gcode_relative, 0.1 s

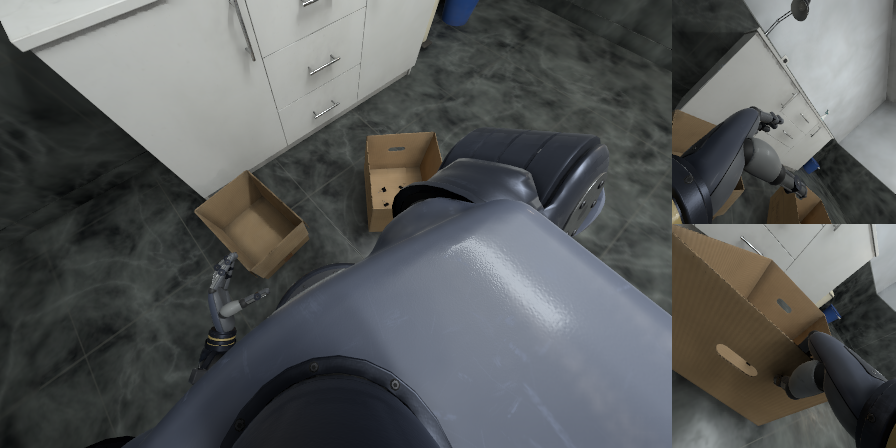R 149 -566 246, 15 -22 -96, 83 -50 24, 0, tips 15 36 124, 21 49 125, 5 49 123, -13 47 121, -27 49 109. L 290 75 551, 9 -99 8, -96 -11 -24, 96, tips 15 12 123, 21 -106 124, 4 -106 125, -13 -107 122, -28 -104 102. Camera 93 -36 1097, 28 -23 -93, -64 -77 0

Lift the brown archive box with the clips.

T1 G91 G1 X12.7 Y-5.4 Z16.7 A-0.8 B1.7 C3.8 S0.0
